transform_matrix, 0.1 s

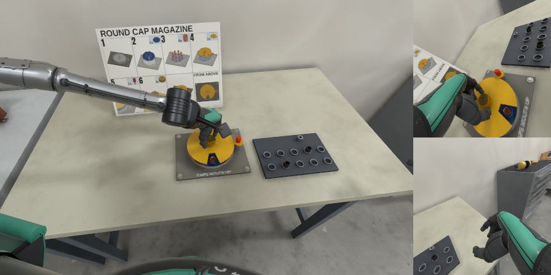R 455 -405 149, 41 57 -71, 81 -58 1, 25, tips 15 19 124, 15 75 126, 6 43 74, -10 40 66, -21 39 59. L 451 98 76, -1 0 -100, -94 33 1, 24, tips 15 -20 124, 16 -74 125, 7 -44 74, -10 -40 66, -21 -39 59. Base. Head 13 49. Camera 93 19 532, 61 15 -78, 23 -97 -1
right matrix: 0.407 0.815 0.413 0.455 0.580 -0.580 0.572 -0.405 0.705 0.007 -0.709 0.149; gripper: 0.025; thumb: 0.015 0.019 0.124; index: 0.015 0.075 0.126; middle: 0.006 0.043 0.074; ring: -0.010 0.040 0.066; little: -0.021 0.039 0.059
left matrix: -0.329 -0.944 -0.012 0.451 -0.944 0.329 -0.001 0.098 0.005 0.011 -1.000 0.076; gripper: 0.024; thumb: 0.015 -0.020 0.124; index: 0.016 -0.074 0.125; middle: 0.007 -0.044 0.074; ring: -0.010 -0.040 0.066; little: -0.021 -0.039 0.059
base: 0.000 0.000 0.000
head: 0.235 0.848

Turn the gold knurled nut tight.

right matrix: 0.407 0.815 0.413 0.455 0.580 -0.580 0.572 -0.406 0.706 0.006 -0.709 0.148; index: 0.015 0.074 0.126; ring: -0.010 0.040 0.065
left matrix: 0.110 -0.994 -0.006 0.452 -0.994 -0.110 0.006 0.097 -0.006 0.006 -1.000 0.076
